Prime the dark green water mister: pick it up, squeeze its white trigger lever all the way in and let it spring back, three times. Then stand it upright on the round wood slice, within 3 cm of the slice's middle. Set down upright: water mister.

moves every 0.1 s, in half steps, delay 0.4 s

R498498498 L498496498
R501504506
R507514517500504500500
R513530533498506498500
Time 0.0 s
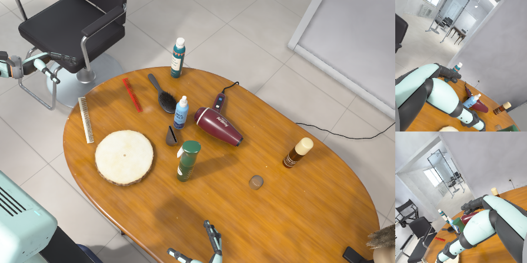C560 R518682284440524577579505561081t513490603i518589604m503590605e529733196 L428700405594513469472483406081t513510603i518411604m503411605e331735362

R520546552498508498500
R524558564498512498500e503532534
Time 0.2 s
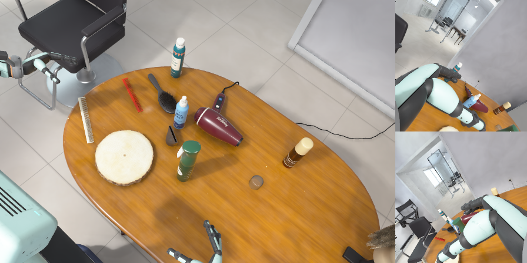C560 R519682285440524577579505561081t513490603i518589604m503590605e529733196 L428700405594513469472483406081t513510603i518411604m503411605e331735362

R524564568496514498500e502538542
R522568568496514496500e500540544
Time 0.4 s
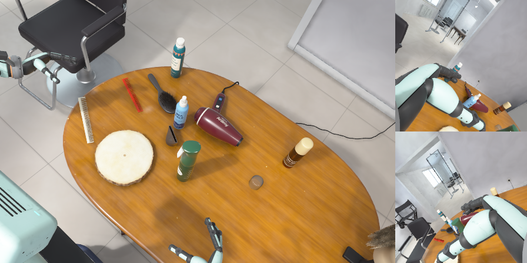C560 R520685288442524578581505559081t513490603i518589604m503590605e529734196 L428700405594513469472483406081t513510603i518411604m503411605e331735362

R522570566496514496500e494546546 L498498498
R521572564496516498500e488550551
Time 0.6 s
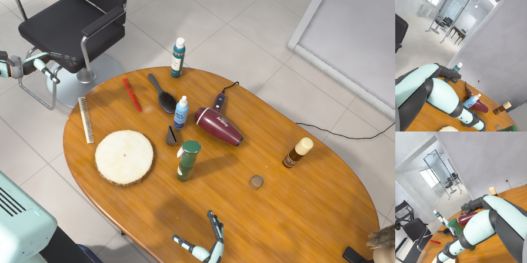C560 R522691294444525579582505557081t513490603i518589604m503590605e529736199 L428700405594513469472483406081t513510603i518411604m503411605e331735362

R517574562496516498500e479554552
R515576560496516496500
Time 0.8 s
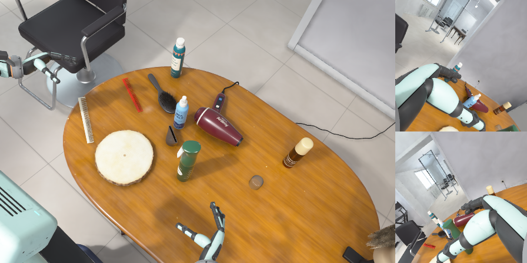C560 R525698302448527581585505552081t513490603i518589604m503590605e530740203 L428700405594513469472483406081t513510603i518411604m503411605e331735362

R513580559496518496500
R507584557496518496500
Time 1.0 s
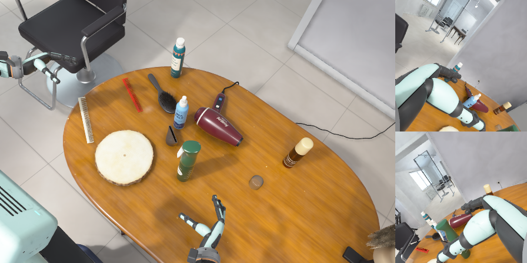C560 R528707310453529583588504548081t513490603i518589604m503590605e529745208 L428700405594513469472483406081t513510603i518411604m503411605e331735362

R503586552496518496500
R500586546494518495500
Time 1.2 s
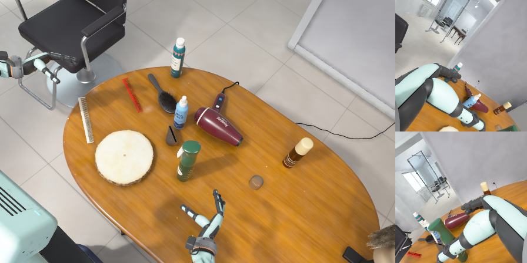C560 R530715317458530586590504543081t513490603i518589604m503590605e527751214 L428701405594513469472483406081t513510603i518411604m503411605e331735362

R496586542494518497500
R495580534496518498500
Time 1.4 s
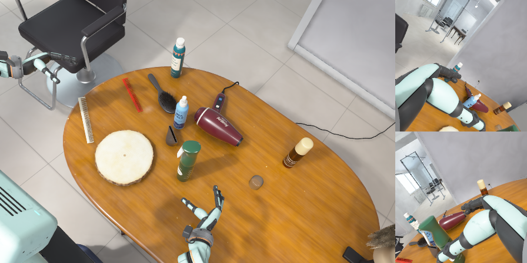C560 R531725324464532588593503537081t513490603i518589604m503590605e523758219 L428700406594513469472483406081t513510603i518411604m503411605e331735362

R492570523496516496500
R491552515498512498500
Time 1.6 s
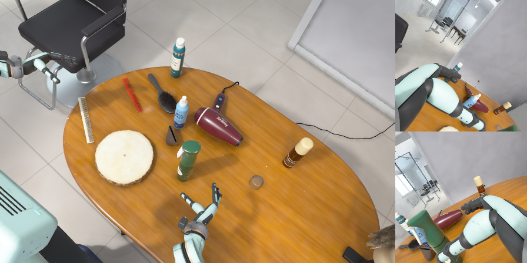C560 R532735330470534589595502531081t513490603i518589604m503590605e516764224 L428700406594513469472483406081t513510603i518411604m503411605e331735362

R493536509498508500500
R496520504
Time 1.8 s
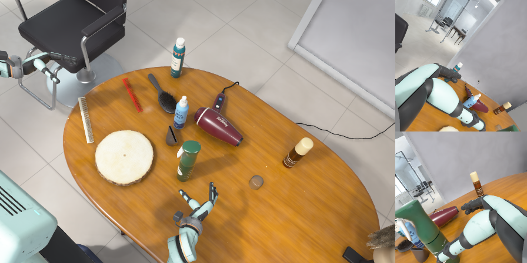C560 R531744335476535590597501525081t513490603i518589604m503590605e510770228 L428700406594513469472483406081t513510603i518411604m503411605e331735362

hold
hold
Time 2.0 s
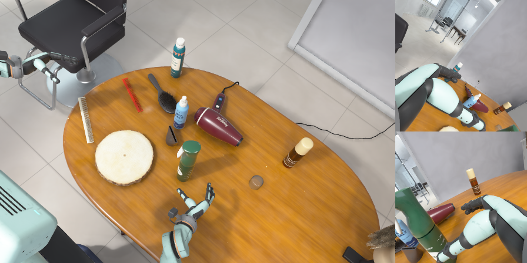C560 R530752337482537591598500520081t513490603i518589604m503590605e503774230 L428701406594513469472483406081t513510603i518411604m503411605e331735362

hold
hold
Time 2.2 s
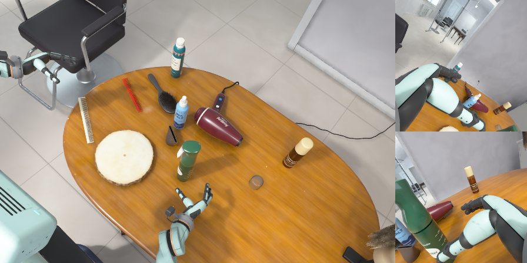C560 R530755339484537591598500517081t513490603i518589604m503590605e499775231 L428700406594513469472483406081t513510603i518411604m503411605e331735362

hold
R500496496
R503494494
hold
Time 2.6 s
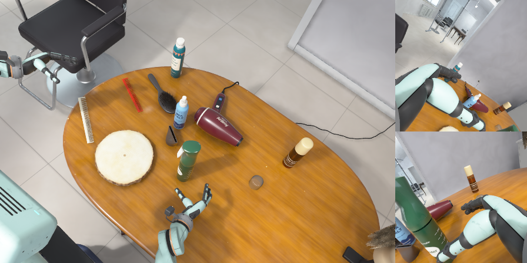C560 R530756339484538591599500517081t513490603i518589604m503590605e498776231 L428700406594513469472483406081t513510603i518411604m503411605e331735362

R500498498
hold
Rt500502501i500498501m500497500
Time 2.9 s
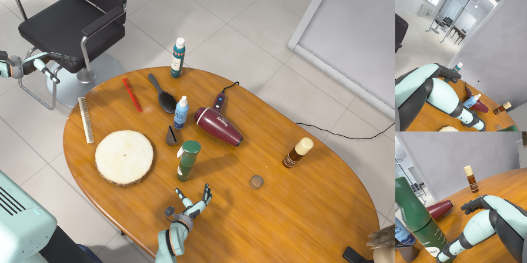C560 R530755338484538591599500517081t513490603i518589604m503590605e498776231 L428701406594513469472483406081t513510603i518411604m503411605e331735362

R497502508t500505501i500497501m500498500
R496508522t500518504i500489503m500494501
R493514540t500503501i500498501m500499500
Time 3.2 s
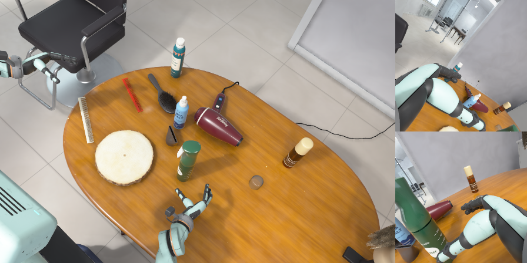C560 R530755338484538591599500517081t513490603i518589604m503590605e498776231 L428700406594513469472483406081t513510603i518411604m503411605e331735362

R489522553t500498500m500499500
R489526561e492500549
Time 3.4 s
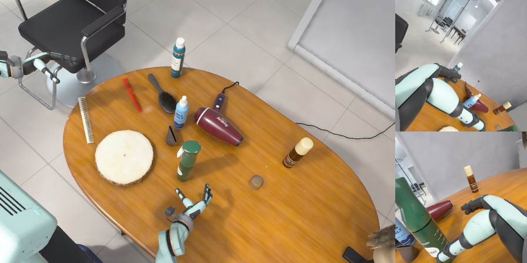C560 R530755339484538591599500517081t513490604i518588605m503588605e498776231 L428700406594513469472483406081t513510603i518411604m503411605e331735362

R489524561500502498500e493498552
R491522553
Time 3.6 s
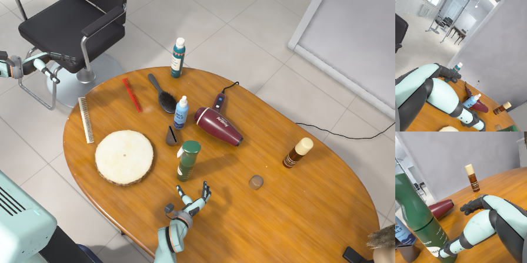C560 R529757342484537591599500517074t513498606i518583606m503586606e498776233 L428700405594513469472483406081t513510603i518411604m503411605e331735362

R492516541e503494534
R494510528e512490521
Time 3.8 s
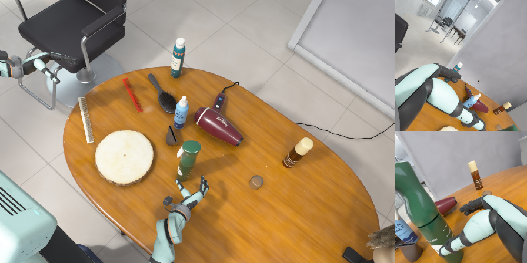C560 R528760349484537591599500517077t513496605i518584606m503586605e496776238 L428701406594513469472483406081t513510603i518411604m503411605e331735362

R498506518e513492513
R499502508
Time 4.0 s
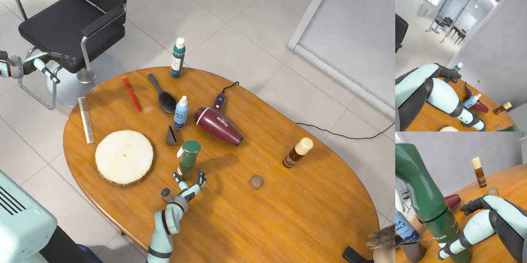C560 R527763356485538591599500517080t513494604i518585606m503586605e495776244 L428701406594513469472483406081t513510603i518411604m503411605e331735362

hold
hold
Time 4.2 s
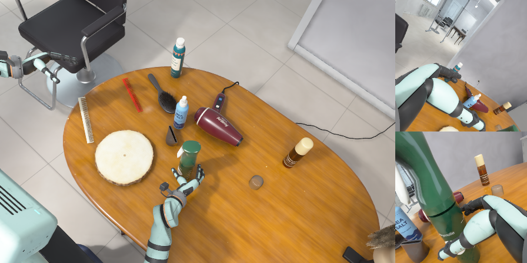C560 R526765361485538591599499516080t513493604i518585606m503586605e495776248 L428701406594513469472483406081t513510603i518411604m503411605e331735362

Rt500503500i500499500m500498500
Rt500505500i500497500m500495500
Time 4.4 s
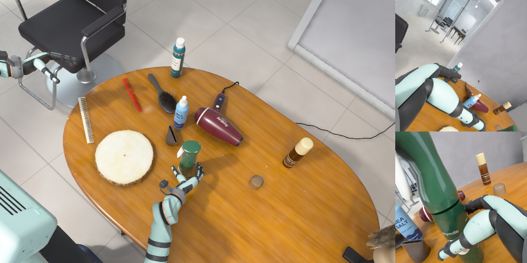C560 R526766362485538591599499516080t513493604i518585605m503586605e496775249 L428701406594513469472483406081t513510603i518411604m503411605e331735362

Rt500505500i500496500
Rt500505500i500496500m500495500
Rt500505500i500496500m500495500
Rt500505500i500496500m500495500
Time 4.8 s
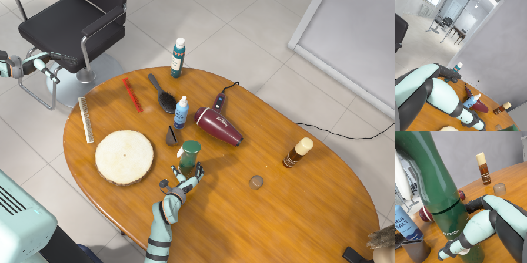C560 R526766363485538591599500516079t513494604i518585606m503586605e497775249 L428701406594513469472483406081t513510603i518411604m503411605e331735362

Rt500505500i500497500m500495500
Rt500505500i500497500m500495500
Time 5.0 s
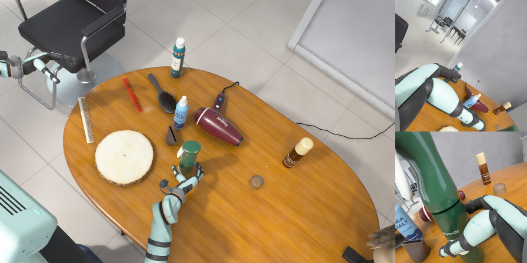C560 R526766363485538591599500516072t513498605i518582606m503582605e496775249 L428701406594513469472483406081t513510603i518411604m503411605e331735362

Rt500505500i500496500m500495500
Rt500505500m500495500
